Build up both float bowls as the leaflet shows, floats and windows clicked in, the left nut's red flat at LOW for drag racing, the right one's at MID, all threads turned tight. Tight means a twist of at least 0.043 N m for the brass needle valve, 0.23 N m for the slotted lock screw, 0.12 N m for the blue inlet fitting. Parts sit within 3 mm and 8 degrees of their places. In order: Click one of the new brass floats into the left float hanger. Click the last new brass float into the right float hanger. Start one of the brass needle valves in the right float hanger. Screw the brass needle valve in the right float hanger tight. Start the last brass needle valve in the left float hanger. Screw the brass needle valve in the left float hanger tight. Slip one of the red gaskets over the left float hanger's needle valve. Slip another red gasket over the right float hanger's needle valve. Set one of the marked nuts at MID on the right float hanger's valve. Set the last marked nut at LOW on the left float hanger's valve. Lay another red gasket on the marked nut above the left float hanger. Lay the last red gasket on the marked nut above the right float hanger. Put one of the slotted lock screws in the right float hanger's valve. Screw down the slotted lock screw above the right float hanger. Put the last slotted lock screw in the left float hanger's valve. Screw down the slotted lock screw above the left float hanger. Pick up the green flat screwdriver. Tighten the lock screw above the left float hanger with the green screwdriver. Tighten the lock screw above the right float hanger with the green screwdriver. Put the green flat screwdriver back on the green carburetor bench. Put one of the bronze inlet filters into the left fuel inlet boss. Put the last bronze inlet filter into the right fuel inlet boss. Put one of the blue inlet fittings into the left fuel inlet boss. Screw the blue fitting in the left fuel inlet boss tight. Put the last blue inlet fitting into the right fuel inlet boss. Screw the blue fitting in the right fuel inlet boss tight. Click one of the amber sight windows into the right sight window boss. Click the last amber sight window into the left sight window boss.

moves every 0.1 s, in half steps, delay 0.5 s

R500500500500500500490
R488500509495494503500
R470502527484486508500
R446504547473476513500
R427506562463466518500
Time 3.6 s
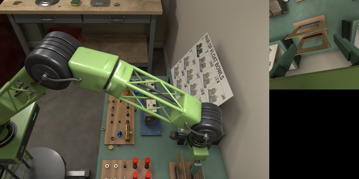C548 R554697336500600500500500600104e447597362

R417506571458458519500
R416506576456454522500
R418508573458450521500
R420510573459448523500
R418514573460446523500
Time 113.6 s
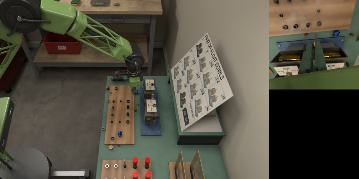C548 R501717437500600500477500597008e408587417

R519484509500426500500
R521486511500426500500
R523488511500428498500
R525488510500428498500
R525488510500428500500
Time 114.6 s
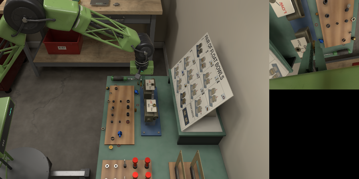C548 R511707443500600500400500493008e411590419

R525492510500428500500
R525492510500428500500
R525492510500432498500
R523500509500440498500
R518512505500452500500
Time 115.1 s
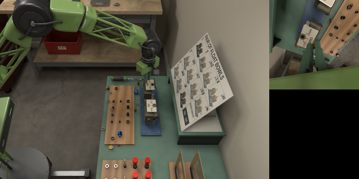C548 R519704446500600500428500430008e415595421

R510526503500472500500
R504530502500488500500
R500518500
R500506500
hold
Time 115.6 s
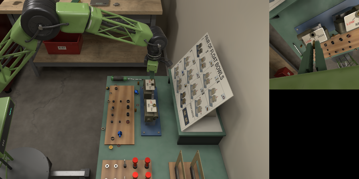C548 R525702448500600500486500401008e420599423

hold
hold
R500504500496500502500
R500508500492500503500
R502512500
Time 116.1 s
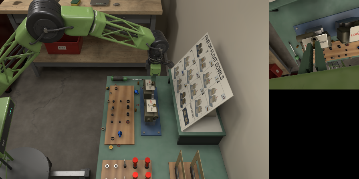C548 R527707449500600500500500400008e422602423

R500510500498500500500
R500510500
R500510502
R500510500
R500510500
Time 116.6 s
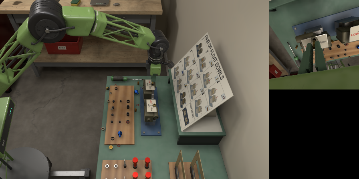C548 R527709449499600496500496400008e423603424

R500510500
R500510500
R500510500
R500510500
R500510500
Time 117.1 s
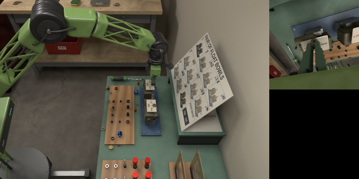C548 R527711449499600496500496400008e424604425

R500510500
R500510500
R500510502
R500500500
R500500502
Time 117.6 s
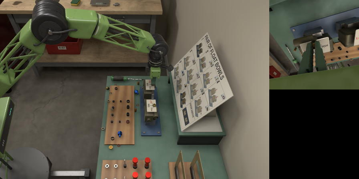C548 R527714449499600496500496400008e425605425

hold
hold
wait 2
R500500502498534498500
R500500504498568498500
R500500504500580498500
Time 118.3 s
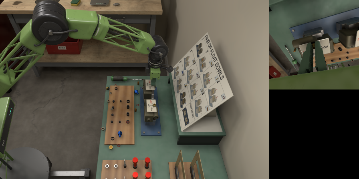C548 R527716448499600496500496400008e425605425

R500500504500580496500
R500500504498580496500
R500500504498580496500
R500500504500580496500
R500500504500580496500
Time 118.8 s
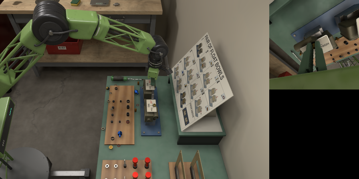C548 R527716448498600496467496406008e425606425

R500500504500582498500
R500500506500582498500
R500500506500580496500
R502500506500580496500
R502500506500580496500
